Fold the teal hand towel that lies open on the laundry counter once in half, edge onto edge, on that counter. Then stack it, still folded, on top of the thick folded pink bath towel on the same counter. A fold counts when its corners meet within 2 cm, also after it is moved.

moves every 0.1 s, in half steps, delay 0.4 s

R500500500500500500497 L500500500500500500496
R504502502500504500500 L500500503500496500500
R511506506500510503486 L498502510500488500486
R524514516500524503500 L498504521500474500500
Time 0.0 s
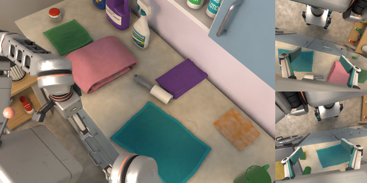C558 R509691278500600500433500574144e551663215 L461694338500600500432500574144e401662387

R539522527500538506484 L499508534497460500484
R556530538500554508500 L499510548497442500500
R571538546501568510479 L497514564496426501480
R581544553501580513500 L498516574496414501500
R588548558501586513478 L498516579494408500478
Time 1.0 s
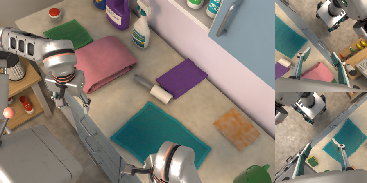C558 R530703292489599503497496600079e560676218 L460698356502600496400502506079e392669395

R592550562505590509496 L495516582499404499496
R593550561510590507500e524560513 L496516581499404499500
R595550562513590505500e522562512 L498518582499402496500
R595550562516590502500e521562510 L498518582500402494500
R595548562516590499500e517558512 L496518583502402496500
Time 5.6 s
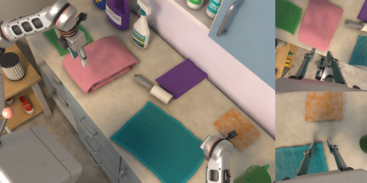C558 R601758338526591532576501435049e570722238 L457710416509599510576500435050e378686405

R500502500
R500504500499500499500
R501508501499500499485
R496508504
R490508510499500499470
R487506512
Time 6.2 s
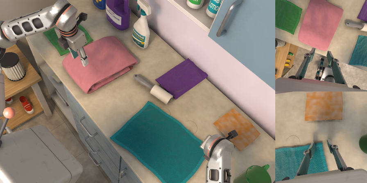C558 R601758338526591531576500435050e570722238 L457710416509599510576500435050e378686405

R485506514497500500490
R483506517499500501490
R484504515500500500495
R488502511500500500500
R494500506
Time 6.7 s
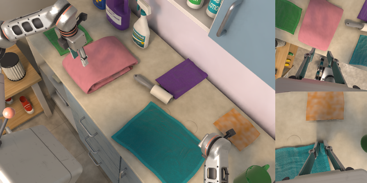C558 R599758340527591531576500435010e570722240 L457710416509599510576500435050e378686405

hold
hold
R497494503500500500490
R496486504
R491472508
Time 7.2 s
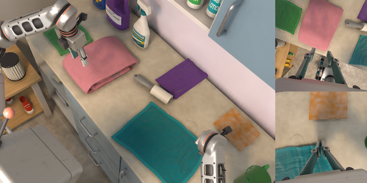C558 R597758342527591530576499435004e569721241 L457710416509599510576500435050e378686405

R487456512
R477438519
R470426526501500501500
R459418536
R452416543
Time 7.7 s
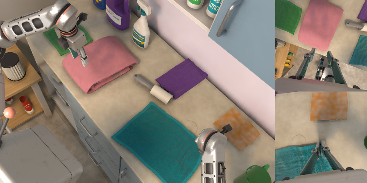C558 R596754343527591530576499435003e569719243 L457710416509599510576500435050e378686405

R443420551
R436428558
R429442565
R422454571
R416472574
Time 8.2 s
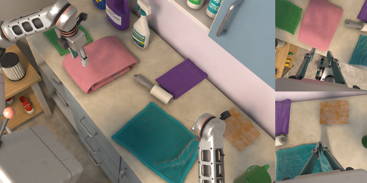C558 R587737351526591531576500435003e564707252 L457710416509599510576500435050e378686405

R413488577
R414504575
R419514574
R429520565
R441520554
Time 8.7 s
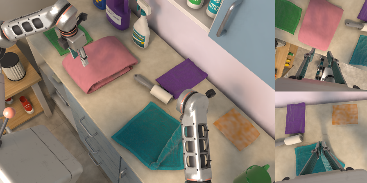C558 R570728366526592531576500435003e553699268 L457710416509599510576500435050e378686405

R457518538
R472512526
R485506514
hold
hold
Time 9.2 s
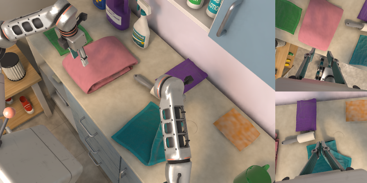C558 R555731379527591531576500435003e542699280 L457710417509599510576500435050e378686405

R500502500 L500500500
hold
R500500500
hold
R499500501
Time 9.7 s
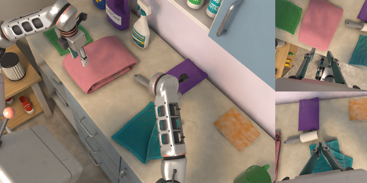C558 R553732381526591531576500435003e541699281 L457710416509599510576500435050e378686405

R493504507
R487510512
R474524522
R467540529
R461558531
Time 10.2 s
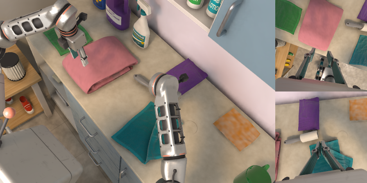C558 R553732381526591531576500435003e540699281 L457710416509599510576500435050e378686405

R465568530
R470570526
R475568521e494532511
R481562515e497522506
R486554511e498520504
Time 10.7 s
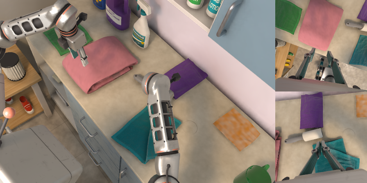C558 R546741387527591531576500435003e536704286 L457710417509599510576500435050e378686405

R490542507
R493530504
R497516503
hold
hold
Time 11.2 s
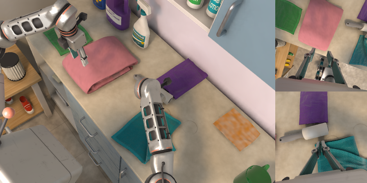C558 R542754390527591531576500435003e535710288 L457710416509599510576500435050e378686405

R500502500
hold
hold
hold
R500496500500500500540
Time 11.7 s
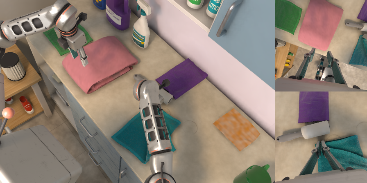C558 R542756391526591531576500435003e535711288 L457710416509599510576500435050e378686405

R500494500500500500540
R500492500500500500540
R500492500500500500536
R500490500
R500484500
R502466496499498501500
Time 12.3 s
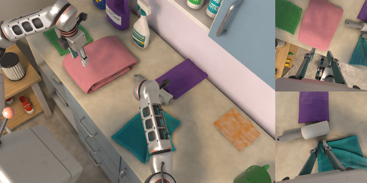C558 R542755391526591531576500435037e535711288 L457710417509599510576500435050e378686405

R506448489497498503500
R515440466493494504500
R524444444490490507500
R538462415484486509500
R548478394478482512500
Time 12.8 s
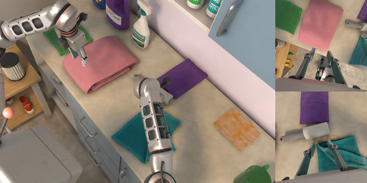C558 R542750390526592531576500435050e535707288 L457710417509599510576500435050e378686405

R554488380476480515500
R556492373474478516500
R556494370473478518500
R556494370471478516500
R551496380474480516500
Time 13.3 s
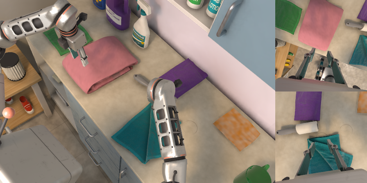C558 R550742372517596522583498444050e546700276 L457710417509599510576500435050e378686405

R545496394477482514500e531486443
R535498420483486511500
R523498445487490507500
R511500471
R505500487
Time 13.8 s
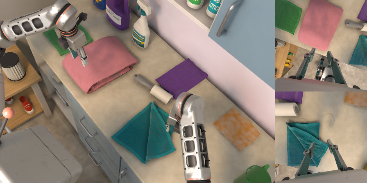C558 R562740346503600506591500458050e556695260 L457710416509599510576500435050e378686405

R502500496
hold
hold
R497512500
R493528498499498501500
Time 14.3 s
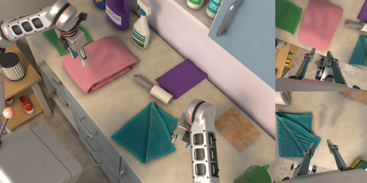C558 R565740338500600500592500462050e558695256 L457710416509599510576500435050e378686405

R489556497499496501500
R487574495499496501500
R489578497500496500500
R492570497
R494552500
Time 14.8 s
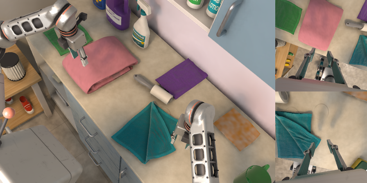C558 R564744338500600500593500463050e559697256 L457710417509599510576500435050e378686405

R499536499
R500520500
R500510500500500500485
R493508501
R487508504499500499470
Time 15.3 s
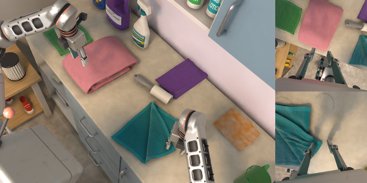C558 R562758338500600500594500465050e562706255 L457710417509599510576500435050e378686405

R483508505
R483506508499500499490
R479506509500498500490
R480504508500498500495
R484502507
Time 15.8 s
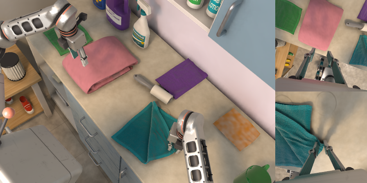C558 R561759338500600500593500464019e562706255 L457710417509599510576500435050e378686405

R491500503
hold
hold
R500500500500500500490
hold
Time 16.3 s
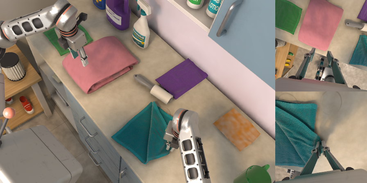C558 R557759340500600500594500465004e562706256 L457710416509599510576500435050e378686405

hold
R499494501
R494486503
R487472504500498500500
R479456504500494500500
R467440506500490500500
